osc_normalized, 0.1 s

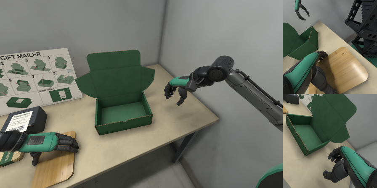R 435 -221 153, -1 0 -100, 87 49 -1, 41, tips 15 19 124, 21 75 125, 4 74 125, -13 76 122, -27 78 109. L 331 287 9, -6 0 -100, -18 98 1, 96, tips 15 26 115, 21 -119 116, 4 -119 119, -13 -117 117, -28 -109 99. Base. Head -10 38. Camera 117 -16 505, 72 -13 -68, -17 -99 1

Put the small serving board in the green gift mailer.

[0.000, 0.000, 0.000, 0.000, 0.000, 0.000, 0.14, 0.000, 0.000, 0.000, 0.000, 0.000, 0.000, 0.000, 0.000, 0.000, 0.000, 0.000, 0.000, 0.000, 0.000, 0.000, 0.000, 0.000, 0.000, 0.000, 0.000, 0.000, -1.00, 0.006, -0.056, 0.020, -0.006, 0.033, 0.006, 0.000, 0.028, 0.006, -0.001, 0.013, 0.008, 0.000, 0.000, 0.000, 0.000, 0.000, 0.000, 0.000, 0.000]
